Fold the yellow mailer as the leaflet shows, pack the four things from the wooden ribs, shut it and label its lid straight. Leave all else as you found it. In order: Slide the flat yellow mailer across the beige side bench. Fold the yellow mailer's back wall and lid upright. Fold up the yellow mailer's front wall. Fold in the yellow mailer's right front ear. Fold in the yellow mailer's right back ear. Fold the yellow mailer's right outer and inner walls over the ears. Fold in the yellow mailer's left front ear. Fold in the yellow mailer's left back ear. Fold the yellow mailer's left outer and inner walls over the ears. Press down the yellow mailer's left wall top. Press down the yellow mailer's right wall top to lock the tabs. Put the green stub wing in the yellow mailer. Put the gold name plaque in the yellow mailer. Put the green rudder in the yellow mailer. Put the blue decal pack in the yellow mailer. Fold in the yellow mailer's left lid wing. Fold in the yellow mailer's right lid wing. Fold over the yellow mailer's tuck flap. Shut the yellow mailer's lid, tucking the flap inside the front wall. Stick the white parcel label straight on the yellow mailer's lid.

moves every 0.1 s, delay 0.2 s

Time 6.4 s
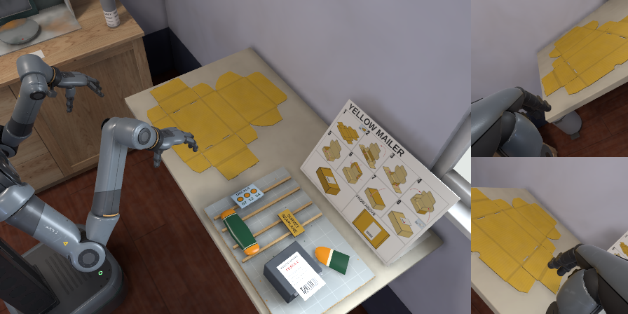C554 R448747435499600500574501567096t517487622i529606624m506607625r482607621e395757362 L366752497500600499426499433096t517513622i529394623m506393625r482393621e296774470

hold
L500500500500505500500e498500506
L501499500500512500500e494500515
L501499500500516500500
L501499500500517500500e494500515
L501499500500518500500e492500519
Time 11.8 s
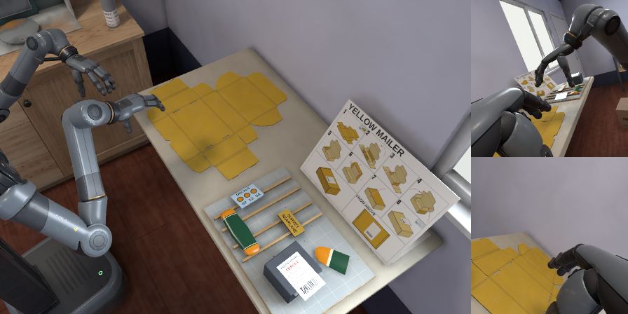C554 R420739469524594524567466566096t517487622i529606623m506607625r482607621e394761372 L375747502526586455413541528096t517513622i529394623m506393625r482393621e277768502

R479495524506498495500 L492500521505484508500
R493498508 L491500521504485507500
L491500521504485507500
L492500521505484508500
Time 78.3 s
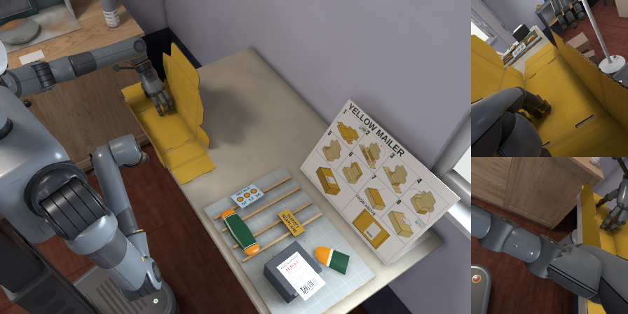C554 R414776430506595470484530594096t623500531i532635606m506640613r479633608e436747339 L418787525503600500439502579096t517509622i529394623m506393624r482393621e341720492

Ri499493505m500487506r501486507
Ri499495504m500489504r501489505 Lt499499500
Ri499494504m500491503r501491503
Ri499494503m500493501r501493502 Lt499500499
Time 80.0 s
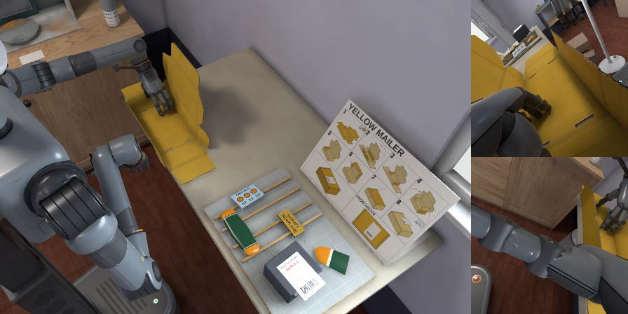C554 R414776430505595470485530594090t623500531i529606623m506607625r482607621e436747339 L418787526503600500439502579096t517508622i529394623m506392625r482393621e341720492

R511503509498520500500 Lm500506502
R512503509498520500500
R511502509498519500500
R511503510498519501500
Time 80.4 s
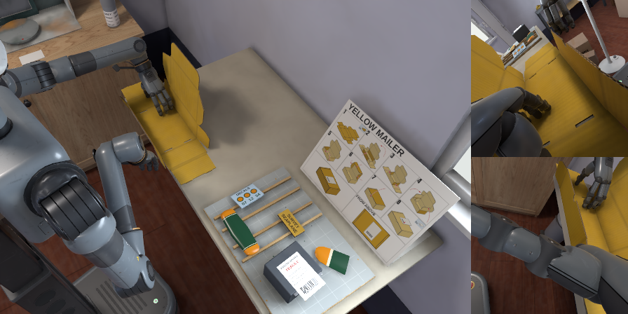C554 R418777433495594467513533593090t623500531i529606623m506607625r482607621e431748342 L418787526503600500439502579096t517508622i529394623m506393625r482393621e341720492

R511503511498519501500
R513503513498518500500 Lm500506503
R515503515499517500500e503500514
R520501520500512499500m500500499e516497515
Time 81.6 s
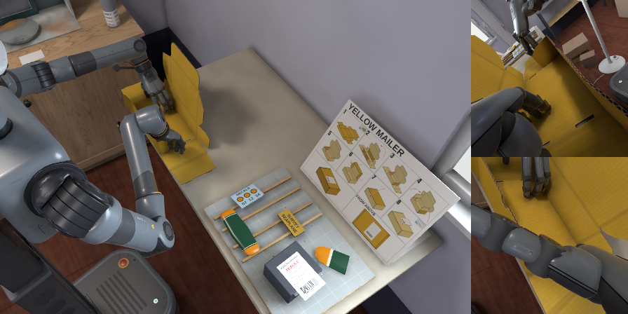C554 R433778459479592468551538577091t623500531i529605624m506610624r482607621e442744367 L418787525503600500439502579096t518509622i529394623m506393625r482393621e341720492

R471506514498500502500i500504498m500498500e508489520
R481505507i501506498e504493511
Re501498503
R501501502i501506497
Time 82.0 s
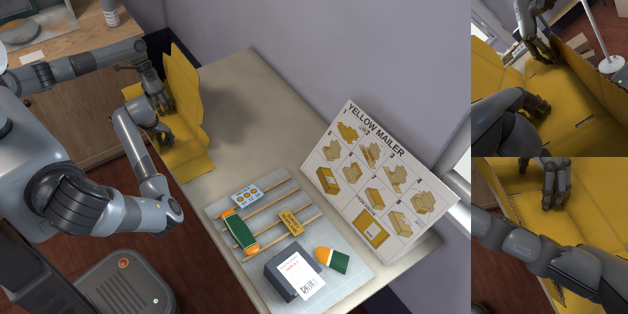C554 R422780467477591465550542576089t623500531i529604624m506608624r482607621e447738378 L418787525503600500439502579096t518509622i529394623m506393624r482393621e341720492

hold
Lm500506503
hold
hold
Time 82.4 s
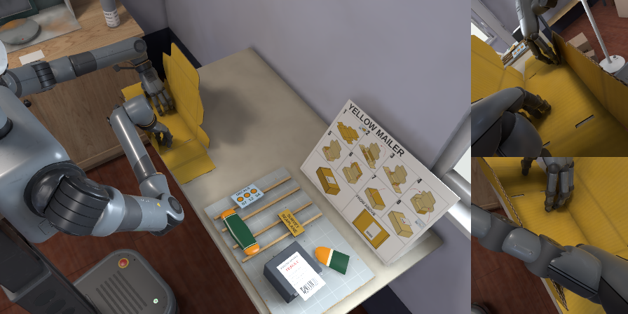C554 R421780467476591465550542576091t623500531i529608623m506607624r482607621e447738379 L418787525503600500439502579096t518509622i529394623m506393624r482393621e341720492

R501502502
hold
R504502502
R517502498500501499500
R530503493502502498500 Lm500507503
R532503484504504498500
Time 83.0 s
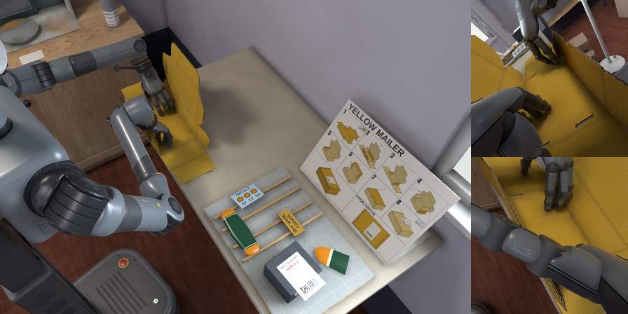C554 R422780466477591466550542576091t623500531i529608623m506607624r482607621e448738379 L418787525503600500439502579096t518509622i529394623m506393624r482393621e341720492

R530502476504506497500i500500501
R533501474503504497500i500499500
R537499476503501498500e517496465
R541498479502499498500i500499501
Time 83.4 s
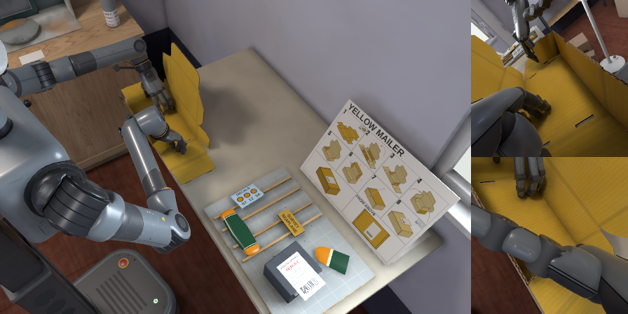C554 R436780458479594472557535574090t623500531i529607623m506607624r482607621e452739367 L418787525503600500439502579096t518509622i529394623m506393625r482393621e341720492

R540497482501498498500i500497501
R526499490
R510500499i500499500
Ri500500501
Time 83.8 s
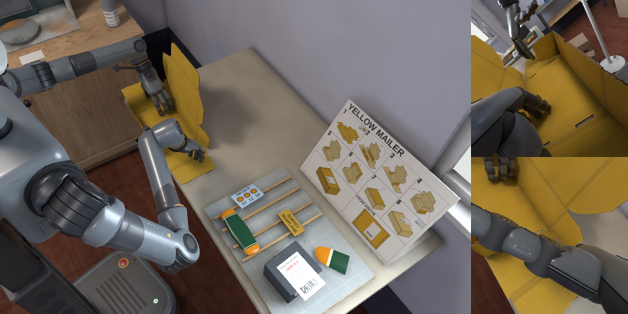C554 R452779448482595476557530576089t623500531i529605624m506607624r482607621e459736353 L418787525503600500439502579096t518509622i529394623m506393625r482393621e341720492

Ri500499501
hold
Ri500501499
R503502504500502500500i500503499 L497515500
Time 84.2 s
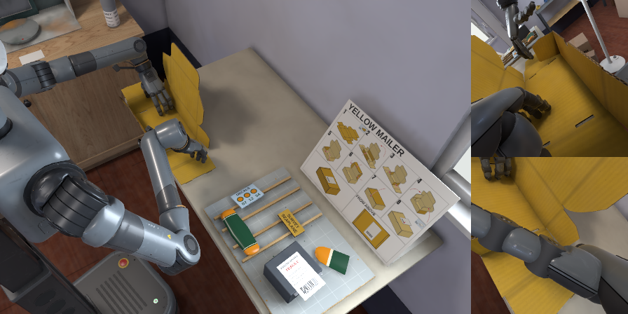C554 R452779448482595475557531576089t623500531i529604624m506607624r482607621e460736352 L418787525503600500439502579096t518509622i529394623m506393625r482393621e341720492

R510502511500508501500 L499509500
R516501517499514501500 L500505500
R518500520499517501500 L500504501t500502501m500506502
R518500519500517501500 Lt500504500
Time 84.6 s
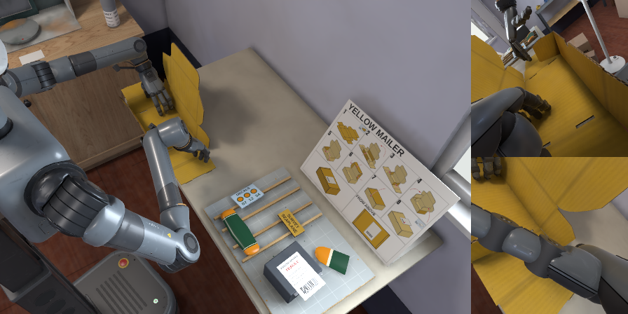C554 R454779449480595476561531573089t623500531i529605624m506607624r482607621e459736353 L418787525503600499439502579096t517508622i529394623m506394625r482393621e341720492

R518501517500516500500 Lt500504500m500505501
R516505515500513500500
R511512511500508500500 Lm500504501
R504517505500504500500 Lm500504501
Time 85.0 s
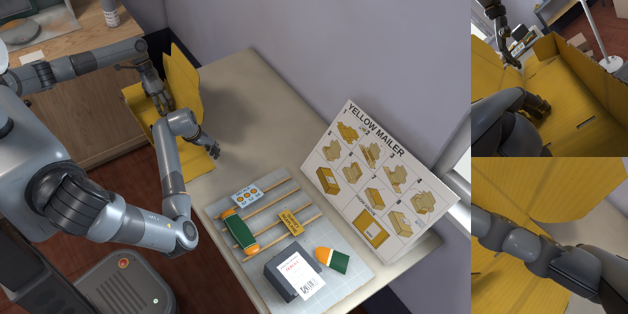C554 R463779458473595482578533553090t623500531i529606623m506607624r482607621e458737362 L419786525501600500439501580096t517512622i529394623m506394626r482393621e341719492

R494512497500504500500 Lm500504500
R484506491500505500500e494506492
R479506488499506501500m500499502e493507490 Lm500504500
R479506488499507502500m500496503 Lm500504501
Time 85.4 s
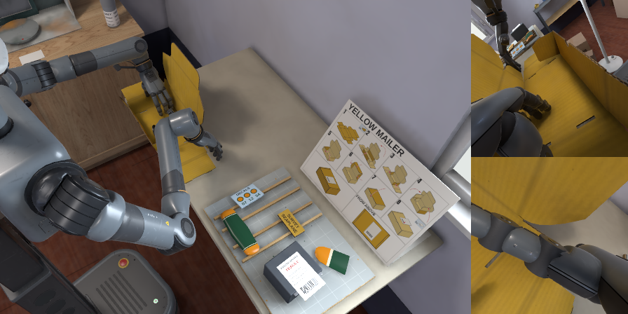C554 R463783459473595485583531547091t623500531i529606623m506609623r482607621e456737365 L419786525501600500439500579096t517513622i529394623m506394625r482393621e341719492

R479506488499507502500m500493504
R478507487498506502500m500489503
R478507487498506503500m500486503 Lm500503502
R481505488498506504500m500486502
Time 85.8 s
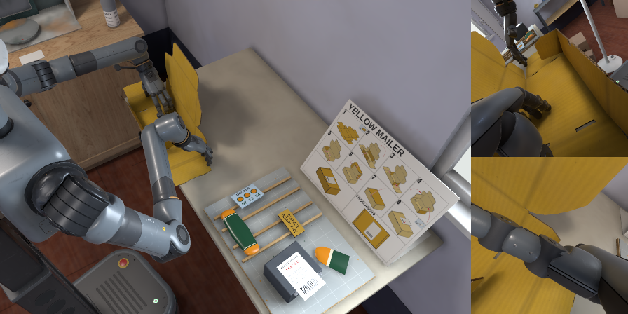C554 R455782455473596489587529539092t623500531i529607623m506611625r482607621e452740361 L418786525501600500439500579096t517513622i529394623m506394624r482393621e341719492

R492496494m500486502
R503489500m500490500 Lm500502501
R506490503m500499498 L500505501
Rm500508498
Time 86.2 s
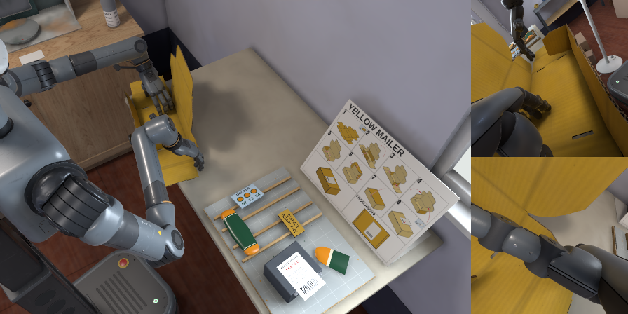C554 R449781451471595489589531533086t623500531i529607623m506599626r482607621e449742359 L418786525501600500439500580096t517513622i529394623m506394625r482393621e341719492

Rm500510499
Rm500508500
Lm500502501
hold
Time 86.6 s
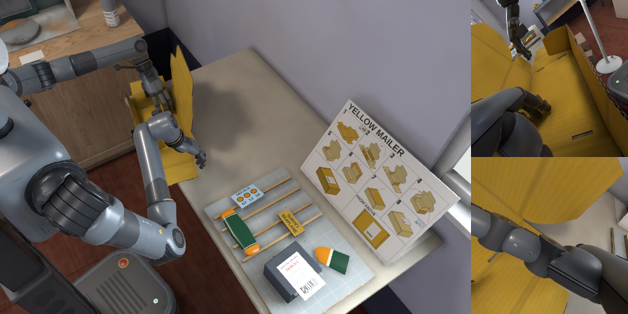C554 R450779452469595489589533533089t623500531i529607623m506604625r482607621e449742360 L418786525501600500439500580096t517513622i529394623m506394625r482393621e341719492

R500500500 Lm500501501
R500500499
hold
hold
hold
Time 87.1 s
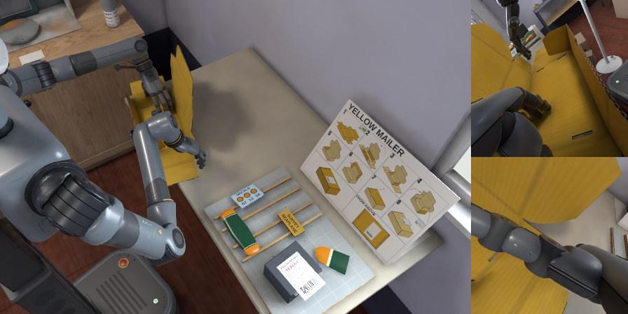C554 R450779451469594489589533533090t623500531i529607623m506607625r482607621e449742359 L418786525501600500440500580096t517513622i529394623m506394625r482393621e341719492

L500508500
L500511500
L500512500m500501501
hold
Lm500500501
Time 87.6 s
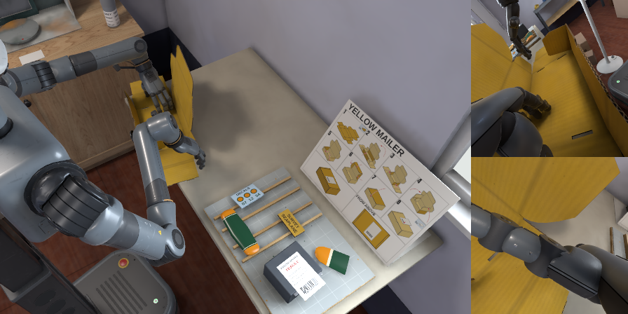C554 R450779451469595489589533533090t623500531i529607623m506607625r482607621e449742359 L418787525502600500439501580096t517513622i529394623m506394624r482393621e341719492

hold
R502501501500499500500
R503501498500492499500 Lm500500502
R504502494501485498500 Lt500501500
